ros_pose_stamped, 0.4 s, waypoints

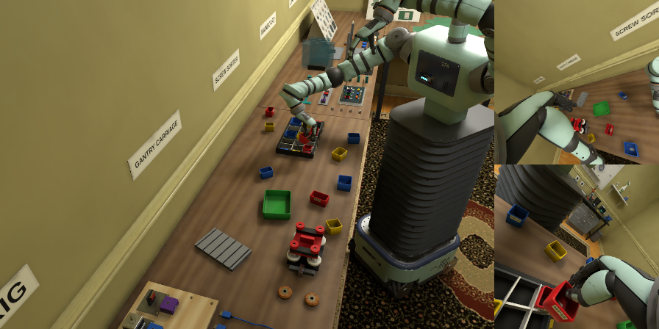R 516 -212 104, 1 0 -100, -37 93 0, 0, tips 13 34 104, 20 45 105, 6 44 105. L 469 -9 514, 0 0 -100, -100 0 0, 81, tips 13 10 103, 18 -89 104, 3 -90 105. Base. Camera 1332 927 985, -33 -73 -59, -89 45 -4
right_pose: {position: {x: 0.5162, y: -0.2123, z: 0.1036}, orientation: {x: -0.190, y: 0.982, z: -0.001, w: 0.004}}
right_gripper: {position: 0.0000}
right_thumb: {thumb_x: 0.0132, thumb_y: 0.0335, thumb_z: 0.1039}
right_index: {index_x: 0.0202, index_y: 0.0452, index_z: 0.1053}
right_middle: {middle_x: 0.0061, middle_y: 0.0443, middle_z: 0.1048}
left_pose: {position: {x: 0.4687, y: -0.0094, z: 0.5137}, orientation: {x: -0.708, y: 0.707, z: 0.003, w: 0.000}}
left_gripper: {position: 0.0806}
left_thumb: {thumb_x: 0.0127, thumb_y: 0.0103, thumb_z: 0.1033}
left_index: {index_x: 0.0178, index_y: -0.0890, index_z: 0.1043}
left_middle: {middle_x: 0.0034, middle_y: -0.0895, middle_z: 0.1052}
base: {forward: 0.0000, left: 0.0000, turn_left: 0.000}

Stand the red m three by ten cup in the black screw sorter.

right_pose: {position: {x: 0.4726, y: -0.2376, z: 0.0934}, orientation: {x: -0.396, y: 0.918, z: 0.001, w: 0.000}}
right_thumb: {thumb_x: 0.0139, thumb_y: 0.0436, thumb_z: 0.1000}
right_index: {index_x: 0.0191, index_y: 0.0413, index_z: 0.1035}
right_middle: {middle_x: 0.0051, middle_y: 0.0404, middle_z: 0.1032}
left_pose: {position: {x: 0.4685, y: -0.0094, z: 0.5137}, orientation: {x: -0.708, y: 0.707, z: 0.003, w: 0.001}}
base: {forward: -0.0001, left: -0.0001, turn_left: 0.000}
